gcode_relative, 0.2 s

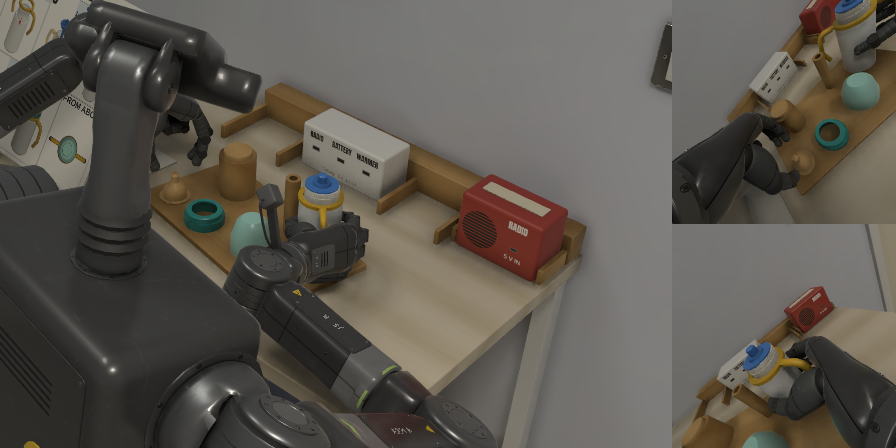R 495 208 76, 51 80 -31, 84 -54 0, 51, tips 14 13 124, 20 78 125, 4 80 125, -13 80 121, -27 75 109. L 421 450 76, 0 0 -100, -98 22 0, 46, tips 15 -16 124, 23 -77 126, 6 -77 125, -10 -40 66, -22 -39 60. Base. Camera -353 -722 957, 56 59 -57, 76 -65 7

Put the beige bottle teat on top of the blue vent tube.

T1 G91 G1 X0.0 Y0.0 Z0.0 A0.0 B0.0 C0.0 S36.0
T2 G91 G1 X0.5 Y-0.4 Z-8.5 A0.0 B0.0 C0.0 S45.7
